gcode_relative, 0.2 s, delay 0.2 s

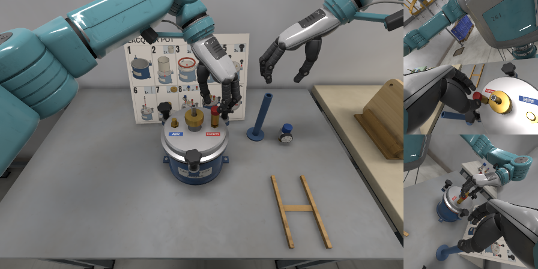R 560 -194 1033, 0 0 -100, 3 100 0, 52, tips 15 13 124, 21 81 125, 4 81 125. L 509 -31 998, 0 1 -100, 64 77 1, 23, tips 16 -27 124, 21 -65 125, 4 -66 125. Base. Head 0 50. Camera 178 0 1279, 64 0 -77, 0 -100 0

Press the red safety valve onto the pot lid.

T1 G91 G1 X0.0 Y0.0 Z0.0 A0.0 B0.0 C0.0 S52.2
T2 G91 G1 X0.0 Y0.0 Z0.0 A0.0 B0.0 C0.0 S11.8
T2 M100 (thumb) -0.9 -1.3 0.0
T2 M100 (index) -0.1 2.9 0.0
T2 M100 (middle) 0.0 1.5 0.0
